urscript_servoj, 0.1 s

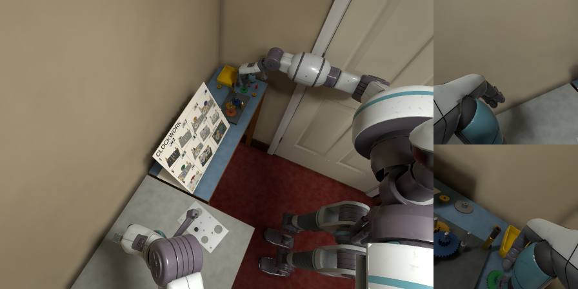R joints -11 53 22 97 51 -52 6, 503 -691 853, 2 0 -100, 98 -22 2, 6, tips 21 40 153, 24 76 155, 9 56 79. L joints 82 66 -67 129 55 -80 61, 596 248 1149, 0 0 -100, -100 0 0, 119, tips 21 14 152, 30 -130 154, 6 -130 154. Torso joints 553. Base. Camera 403 281 1897, 12 -47 -88, -96 -28 2
servoj([-0.1878, 0.9166, 0.3791, 1.6903, 0.8961, -0.9099, 0.1133]) # right
rq_move(243) # right
set_thumb([0.021, 0.040, 0.153]) # right
set_index([0.024, 0.076, 0.155]) # right
set_middle([0.009, 0.056, 0.079]) # right
servoj([1.4234, 1.1479, -1.1742, 2.2430, 0.9588, -1.4047, 1.0678]) # left
rq_move(0) # left
set_thumb([0.021, 0.014, 0.152]) # left
set_index([0.030, -0.130, 0.154]) # left
set_middle([0.006, -0.130, 0.154]) # left
set_torso([0.553])
set_base([0.000, 0.000, 0.0000])

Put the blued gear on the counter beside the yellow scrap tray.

servoj([-0.2102, 0.9519, 0.3963, 1.7692, 0.9171, -0.9564, 0.1421]) # right
set_thumb([0.021, 0.039, 0.153]) # right
set_index([0.023, 0.077, 0.155]) # right
set_middle([0.009, 0.055, 0.088]) # right
servoj([1.4182, 1.1463, -1.1783, 2.2392, 0.9564, -1.4016, 1.0674]) # left
set_thumb([0.021, 0.013, 0.152]) # left
set_torso([0.554])
set_base([0.000, 0.000, 0.0003])
